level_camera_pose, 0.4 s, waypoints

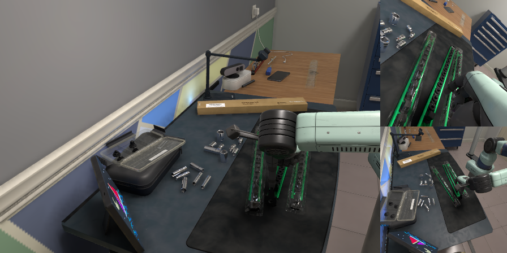R 198 492 648, 4 99 10, 42 -11 90, 52, tips 15 1 124, 15 93 125, 6 44 74, -10 40 66, -22 39 60. Camera 561, -3 47 88, 100 5 0
R550623412504599510542489590052t500500500i500500500m500500500r500500500l500500500

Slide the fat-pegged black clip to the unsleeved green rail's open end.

R547628405505599510542489590053t500499500i500501500m500500501l501500500
